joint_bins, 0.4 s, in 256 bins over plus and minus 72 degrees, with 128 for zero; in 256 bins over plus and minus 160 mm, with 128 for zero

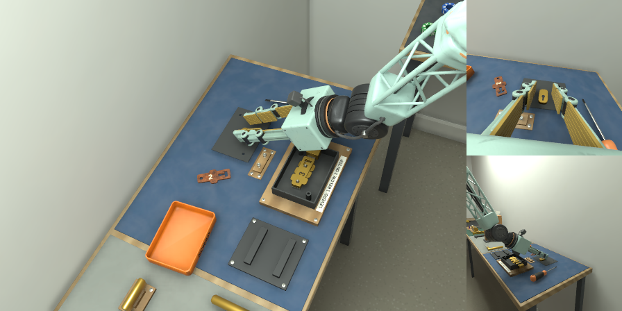R joints 19 58 95 149 33 16, 1096 -276 47, 84 0 -54, 0 -100 0, 45. Torso joints 146. Camera 683 345 990, 35 -46 -82, -88 -45 -13

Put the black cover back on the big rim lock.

128 129 128 129 128 127 66 128
